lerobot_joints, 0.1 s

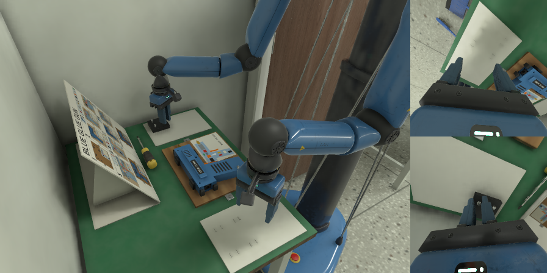R joints 16 12 82 0 -94 38, 494 -336 829, 0 0 -100, 81 59 0, 18. L joints 0 -4 112 0 -108 -150, 405 216 893, 0 0 -100, 50 -87 0, 70. Torso joints 753. Base. Camera 661 542 1432, -28 -73 -62, -93 37 -1
{"right_j1.pos": 16.2, "right_j2.pos": 12.0, "right_j3.pos": 81.6, "right_j4.pos": 0.2, "right_j5.pos": -93.6, "right_j6.pos": 37.6, "right_grip.pos": 19, "left_j1.pos": 0.3, "left_j2.pos": -4.1, "left_j3.pos": 112.1, "left_j4.pos": 0.2, "left_j5.pos": -108.0, "left_j6.pos": -150.3, "left_grip.pos": 75, "t1.pos": 753.3, "forward.pos": 0.0, "left.pos": 0.0, "turn_left.pos": 0.0}

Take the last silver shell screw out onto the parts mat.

{"right_j1.pos": 14.6, "right_j2.pos": 10.4, "right_j3.pos": 89.1, "right_j4.pos": 0.2, "right_j5.pos": -99.5, "right_j6.pos": 38.3, "right_grip.pos": 19, "left_j1.pos": 3.4, "left_j2.pos": -4.5, "left_j3.pos": 112.5, "left_j4.pos": 0.2, "left_j5.pos": -107.9, "left_j6.pos": -153.4, "left_grip.pos": 75, "t1.pos": 753.3, "forward.pos": -0.1, "left.pos": 0.0, "turn_left.pos": 0.0}
